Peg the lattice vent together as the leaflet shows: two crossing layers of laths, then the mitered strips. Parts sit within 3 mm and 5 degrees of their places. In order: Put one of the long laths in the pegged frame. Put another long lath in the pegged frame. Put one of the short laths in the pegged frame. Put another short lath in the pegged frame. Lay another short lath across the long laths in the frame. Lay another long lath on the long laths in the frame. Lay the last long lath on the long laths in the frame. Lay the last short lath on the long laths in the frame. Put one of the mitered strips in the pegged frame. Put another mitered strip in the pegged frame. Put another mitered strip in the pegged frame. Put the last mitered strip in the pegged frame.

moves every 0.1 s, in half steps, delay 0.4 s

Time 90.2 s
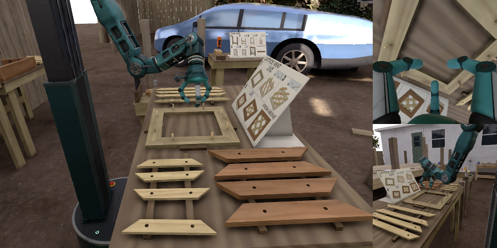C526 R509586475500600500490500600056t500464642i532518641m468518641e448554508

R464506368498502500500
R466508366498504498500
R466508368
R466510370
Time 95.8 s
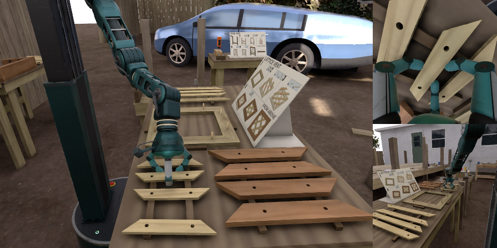C526 R487612393500600500495500600047t500466639i527515637m473515637e450539464

R500482502502500500500t500504498i499498499m501498499
R500494500i499498499m501498499
Ri499498499m501498499
Ri499498499m500498499
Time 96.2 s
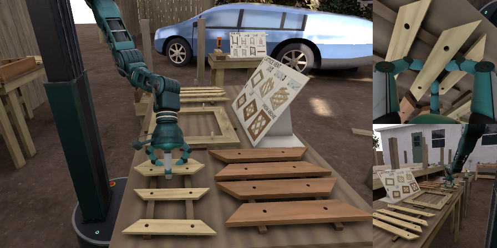C526 R487605393500600500495500600047t500467639i527515637m473515637e449541465

R500498500i500498500m500498500
R500490500i500498500m500498500e498492502
R500474500i500498500m501498500e498478502
R500458502i499498499m501498499e498466502
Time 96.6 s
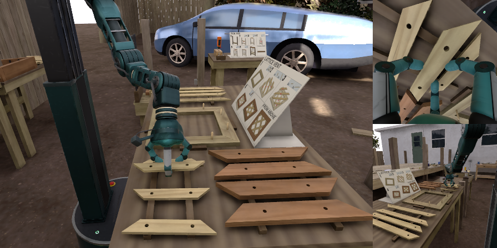C526 R487603393500600501495499600047t500467639i527515637m473515637e449541465

R500448502t500503499i497498498m503498498e498460502
R500450502e498458502
R500458500e500458500
R500462500e500460500
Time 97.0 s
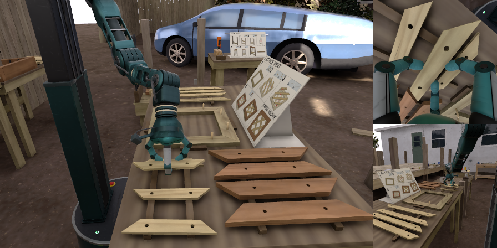C526 R487601393500600500495500600047t500467639i527516638m473516638e449539465

R500462500e500460500
R500468500e500458500
Re500470500
hold
